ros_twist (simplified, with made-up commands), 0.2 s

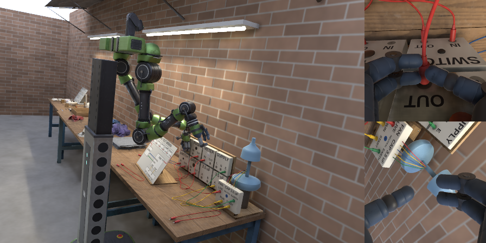R 358 -507 420, 75 1 -66, 47 69 55, 25, tips 0 -21 130, 12 20 131, -12 20 131. L 576 26 181, 9 1 -100, 11 99 2, 2, tips 0 8 126, 12 -11 130, -12 -11 130. Base. Camera -602 -1693 808, 54 82 -19, 84 -52 13

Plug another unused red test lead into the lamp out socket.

right_twist: {linear: {x: -0.003, y: 0.000, z: 0.001}, angular: {x: 0.00, y: 0.00, z: 0.00}}
right_gripper: {position: 0.024}
right_thumb: {thumb_x: 0.000, thumb_y: 0.000, thumb_z: 0.000}
right_index: {index_x: 0.000, index_y: 0.000, index_z: 0.000}
right_middle: {middle_x: 0.000, middle_y: 0.000, middle_z: 0.000}
left_twist: {linear: {x: -0.002, y: 0.000, z: 0.001}, angular: {x: 0.00, y: 0.00, z: 0.00}}
left_gripper: {position: 0.000}
left_thumb: {thumb_x: 0.000, thumb_y: 0.000, thumb_z: 0.000}
left_index: {index_x: 0.000, index_y: 0.000, index_z: 0.000}
left_middle: {middle_x: 0.000, middle_y: 0.000, middle_z: 0.000}
cmd_vel: {linear: {x: -0.002, y: 0.000}, angular: {z: 0.00}}
